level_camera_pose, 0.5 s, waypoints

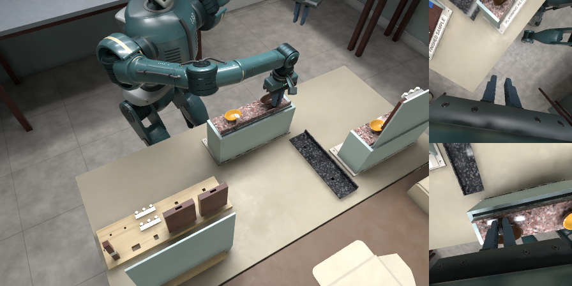R 230 840 807, 1 100 0, -88 1 -48, 11. L 314 658 1045, -1 100 0, -81 0 59, 18. Base. Camera 1039, 0 81 59, 100 0 0
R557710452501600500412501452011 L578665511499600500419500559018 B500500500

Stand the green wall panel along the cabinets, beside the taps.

R557708452501600500412501452024
